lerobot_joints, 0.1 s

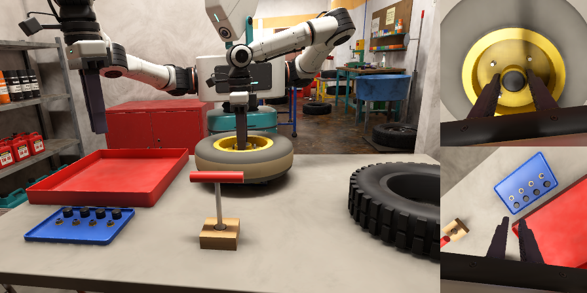R joints 109 36 -82 45 88 -114 -112, 572 -379 1078, 0 0 -100, -85 -53 0, 19. L joints 117 4 -105 95 -63 77 -19, 375 -47 945, 0 0 -100, -97 24 0, 50. Torso joints 303. Base. Camera 1179 -168 1197, -95 6 -29, 8 99 -6
{"right_j1.pos": 108.8, "right_j2.pos": 35.9, "right_j3.pos": -82.3, "right_j4.pos": 45.1, "right_j5.pos": 87.8, "right_j6.pos": -113.9, "right_j7.pos": -112.0, "right_grip.pos": 15, "left_j1.pos": 117.4, "left_j2.pos": 3.7, "left_j3.pos": -104.8, "left_j4.pos": 95.1, "left_j5.pos": -63.2, "left_j6.pos": 76.5, "left_j7.pos": -19.4, "left_grip.pos": 39, "t1.pos": 302.9, "forward.pos": 0.0, "left.pos": 0.0, "turn_left.pos": 0.0}

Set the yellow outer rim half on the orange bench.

{"right_j1.pos": 108.9, "right_j2.pos": 36.1, "right_j3.pos": -82.2, "right_j4.pos": 45.6, "right_j5.pos": 87.9, "right_j6.pos": -114.0, "right_j7.pos": -111.7, "right_grip.pos": 15, "left_j1.pos": 118.8, "left_j2.pos": 4.2, "left_j3.pos": -103.1, "left_j4.pos": 94.3, "left_j5.pos": -61.7, "left_j6.pos": 78.6, "left_j7.pos": -20.1, "left_grip.pos": 30, "t1.pos": 303.1, "forward.pos": -0.1, "left.pos": 0.0, "turn_left.pos": 0.0}
